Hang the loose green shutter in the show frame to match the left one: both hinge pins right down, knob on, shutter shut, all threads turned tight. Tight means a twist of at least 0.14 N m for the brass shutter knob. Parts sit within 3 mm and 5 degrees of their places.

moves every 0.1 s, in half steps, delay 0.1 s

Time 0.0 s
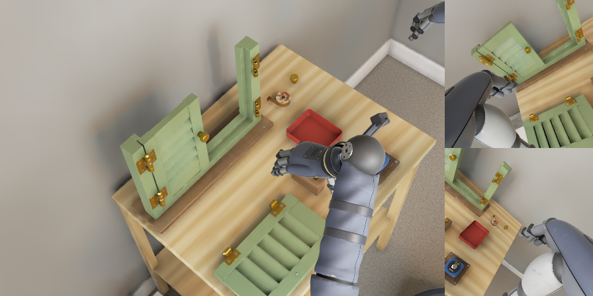C558 R596752464500600500421500561096t515488623i521606624m504606625r487607622l472604602e681741479 L523772399500600500579500439096t515512623i521394624m504394625r487393622l472396602e525756312

hold
B505500503
B518500512
B533501522
B545501530
R484506505 L486508504 B551501533
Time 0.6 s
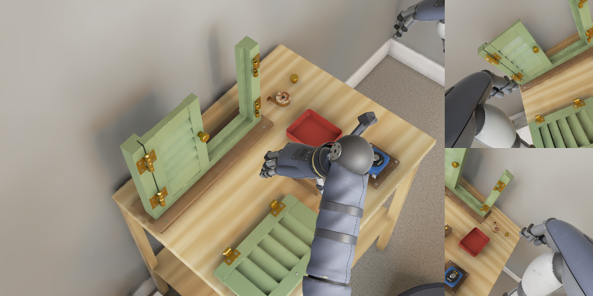C558 R584751467499600500418499557096t515488623i521606624m504606625r487607622l472604602e670741485 L515771399499600500582501443096t515512623i521394624m504394625r487393622l472396602e520756312

B550501533
B541501529
B528501519
B512500507
hold
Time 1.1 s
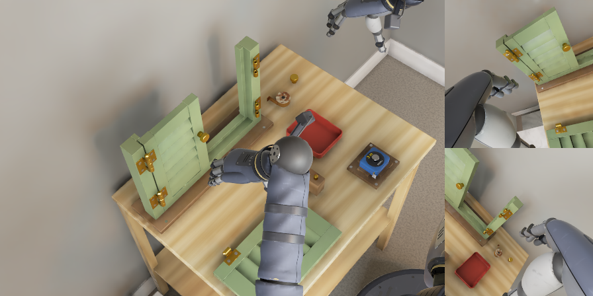C558 R553752473501600500412501548096t515488623i521606624m504606625r487607622l472604602e636741499 L490773397501600500588499452096t515512623i521394624m504394625r487393622l472396602e506756311

hold
hold
hold
hold
hold
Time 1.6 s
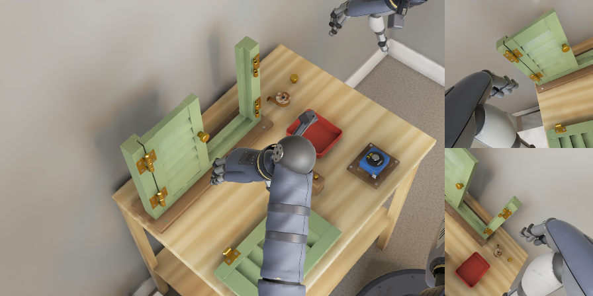C558 R554752473500600500413500549096t515488623i521606624m504606625r487607622l472604602e636741499 L492772398500600500587500451096t515512623i521394624m504394625r487393622l472396602e506756312

R504498500
L503498501
hold
hold
Ri499500500m500493500r500499500
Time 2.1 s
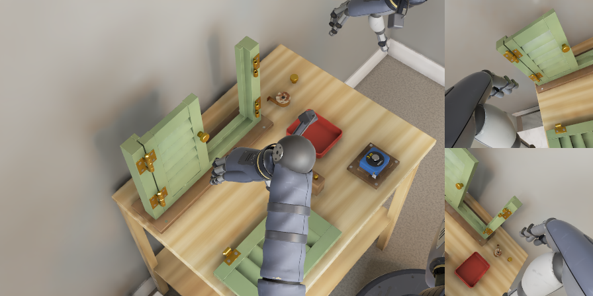C558 R555752473500600500413500549096t515488623i521606624m504606625r487607622l472604602e636741499 L492772398500600500587500451096t515512623i521394624m504394625r487393622l472396602e506756312

Ri497500500m500467494r500480501l501492504
Ri495500500m501444473r501448487l503463506
Ri495500500m502448456r502437457l507439486
Rm501471460r502457447l507445457
Rr502485460l505472453
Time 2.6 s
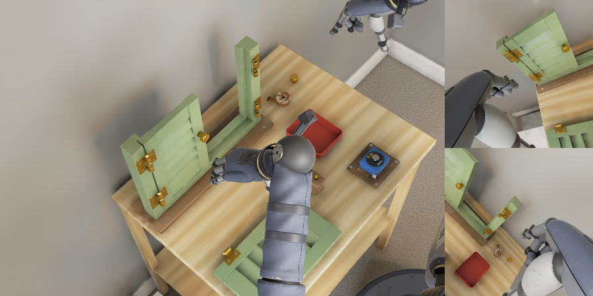C558 R555752473500600500413500549073t515488623i516605624m505547592r489545595l475553601e636741499 L492772398500600500587500451096t515512623i521394624m504394625r487393622l472396602e506756312

Rm501498493r501498486l501496471
Rm501499494r500500498l500501493
Rr500500498l500500498
Rm500500497r500500498l500500498
Rr500500498l500500498
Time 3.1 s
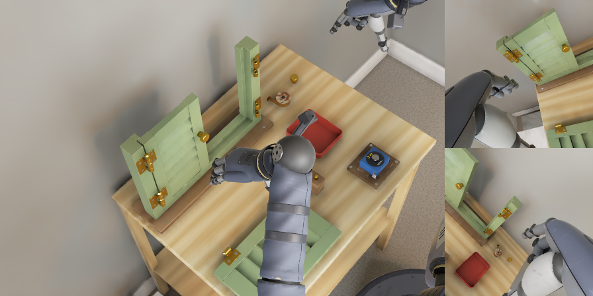C558 R555752473500600500413500549072t515488623i515605624m507543574r490540569l479539561e636741499 L492772398500600500587500451096t515512623i521394624m504394625r487393622l472396602e506756312

R500506496496498500500r500500498
R498514487488496499500
R496524479481496498500
R495532471474494497500
R495538462466494495500e504518509
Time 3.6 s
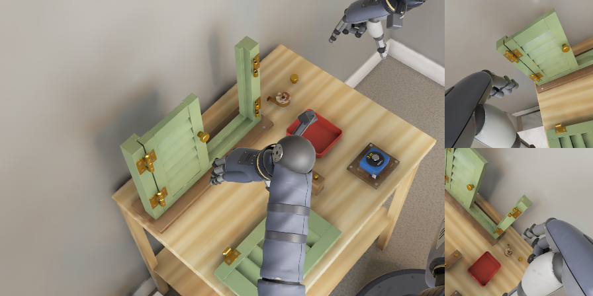C558 R554756469501599489411506546072t515488623i515605624m506543574r490540566l479539560e636743500 L492772398500600500587500451096t515512623i521394624m504394625r487393622l472396602e506756312

R496542453457494495500e508522512
R500542442450494494500e507530514
R505540437440496492500e508538516 L502500499
R508532431432500489500e511542517
R510520430425504484500e513544518
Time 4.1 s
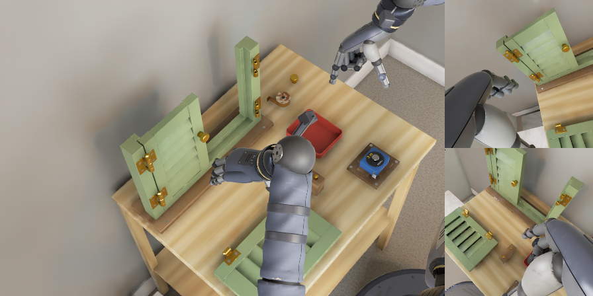C558 R554766452508583446411531533072t515488623i515605624m506543574r490540566l479539560e638751504 L492772398500600500587500451096t515512623i521394624m504394625r487393622l472396602e506757312

R511508432419508480500e515546517
R509494437412514477500e521548514
R505480451407520470500e524550513
R496470470404524465500e528550511
R487466491402530460500e530548507
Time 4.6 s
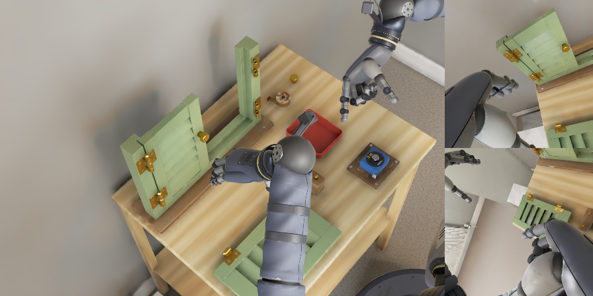C558 R556762434509515402424565503072t515488623i515605624m506543574r490540566l479539560e642763508 L492772398500600500587500451096t515512623i521394624m504394625r487393622l472396602e506757312

R476470514400534452500
R466478539402536446500
R459494561403538441500
R455518576406540437500
R456544587409542434500
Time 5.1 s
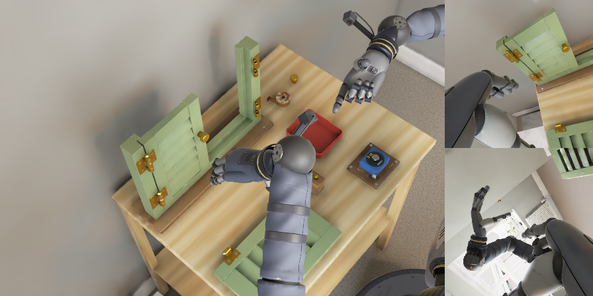C558 R545754444463437432454576454072t515488623i515605624m506543574r490540566l479539560e651776509 L492772398500600500587500451096t515512623i521394624m504394625r487393622l472396602e506756312

R463568592412540430500
R473592589414538431500
R486612579420538430500
R500626567425536430500
R515632553431532434500
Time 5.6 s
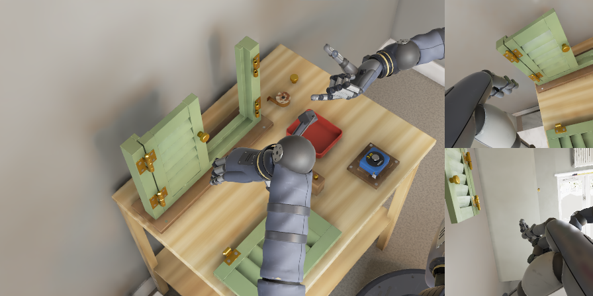C558 R536779471411456507471545415072t515488623i515605624m506543574r490540566l479539560e662783507 L492772398500600500587500451096t515512623i521394624m504394625r487393622l472396602e506756312

R529630537437530436500
R540624522443528439500
R546614511448524445500
R549600500455520451500
R548584494461516457500
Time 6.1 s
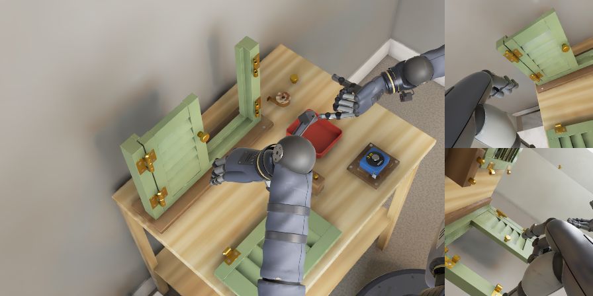C558 R546816480411523539463512408072t515488623i515605624m506543574r490540566l479539560e672785503 L492772398500600500587500451096t515512623i521394624m504394625r487393622l472396602e506756312

R544568489469514464500
R537552488477510471500
R529536490483508479500
R517522494488504486500
R507508496495502494500
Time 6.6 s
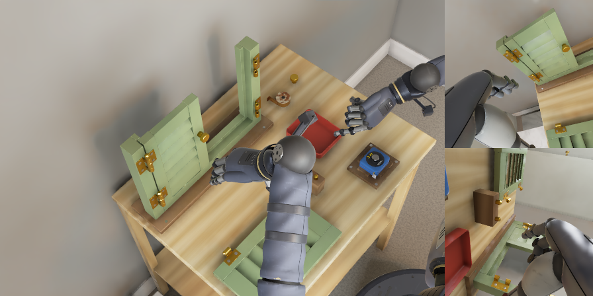C558 R557832477426556538455500411072t515488623i515605624m506543574r490540566l479539560e676784501 L492772398500600500587500451096t515512623i521394624m504394625r487393622l472396602e506756312

hold
hold
hold
R500500500
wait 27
Rt500501500i500498501 L499502498500502500500t500499500i500501500m500501500r500501500
Rt500509502i500485502 L498512496500508500500t500491501i500509501m500509500r500509500l500507504
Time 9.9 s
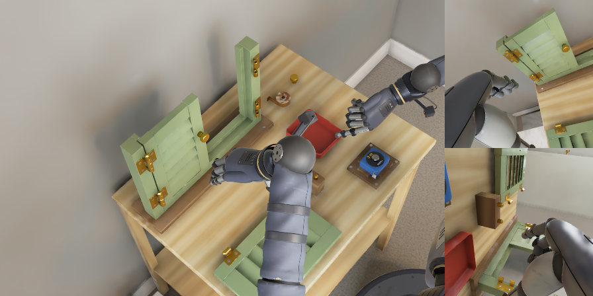C558 R557833477427557537455500411072t515488623i515605624m506543574r490540566l479539560e676784501 L492772398500600500587500451096t515512623i521394624m504394625r487393622l472396602e506756312

Rt500511501i500483501 L498522492502516499500t500489501i500513501m500512500r500512500l500509505
Rt500515501 L496536487504526500500t500485501i500514501m500512500r500512500l500509504
Rt500512500i500490500 L496548482506534499500t500487500i500512500m500512500r500512500l501510504
Rt500511500i500487500 L495552480506536499500t500488500i500511500m500512500r500512500l501508503
Rt500512500i500487500 L495552480504536500500t500495500i500502500m500502500r500507500l500507502
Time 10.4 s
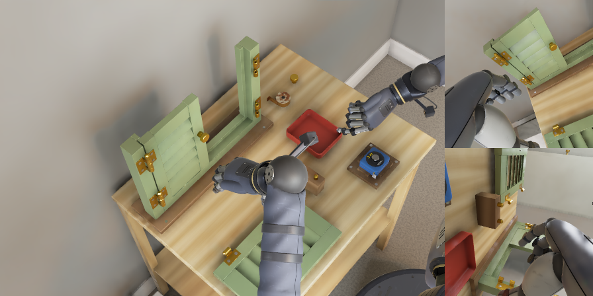C558 R557833477427557537455500411047t515503625i515587625m506543574r490540566l479539560e676784501 L491780395500600502576501436072t515496624i521411626m504408625r488408622l472406607e506764304

Rt500511500i500488500 L496552482504536500500t501483499i500508500m500505500r500505500l500506500
Rt500510500i500488500 L496554482506536499500t500498500i500501500m500501500
Rt500509500i500490500 L494552483506536499500t500487499i500508500m500506500
Rt500509500i500495500 L494552483506536499500t499506500i500499500m500502500
Rt500510500i500497500 L494552483504536500500e517524467
